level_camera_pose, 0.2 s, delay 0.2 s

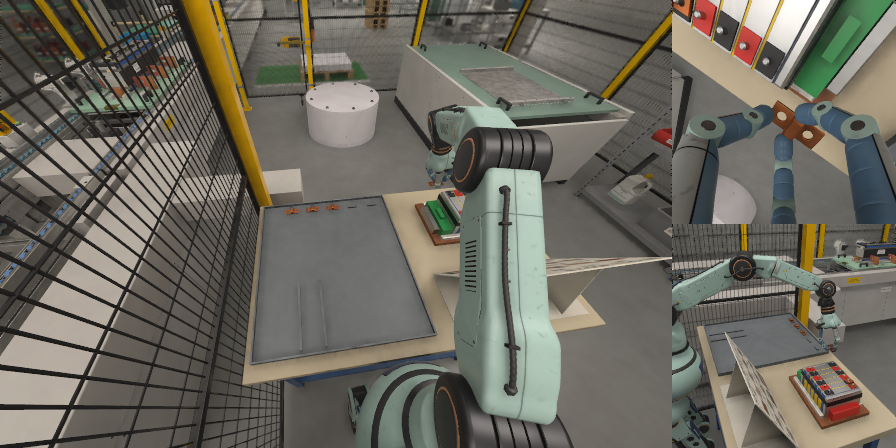R 386 543 657, 32 94 11, -94 33 -11, 23, tips 0 -19 147, 18 9 147, -17 9 146. Base. Camera 705, 0 77 64, 100 0 0
R596636414532594511406533489023t500500500i500500500m500500500 B500500500

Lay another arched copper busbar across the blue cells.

R625637413532594511406534489008i495499499m504500499
